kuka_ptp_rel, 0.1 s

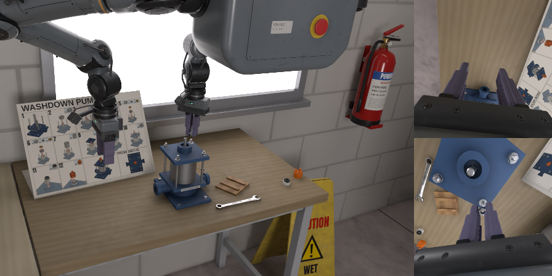R joints 85 9 -126 94 -53 -8 -138, 398 -49 979, 0 0 -100, 75 67 0, 12. L joints 67 57 -107 118 -62 -27 56, 313 269 988, 0 0 -100, 100 0 0, 50. Torso joints 645. Base. Camera -747 577 1570, 78 -47 -42, -48 -87 9

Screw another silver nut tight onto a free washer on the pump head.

R: PTP_REL {A1 -0.49, A2 -0.23, A3 -0.23, A4 -0.68, A5 0.35, A6 -0.08, A7 -0.33}
R: GRIP(9.3)
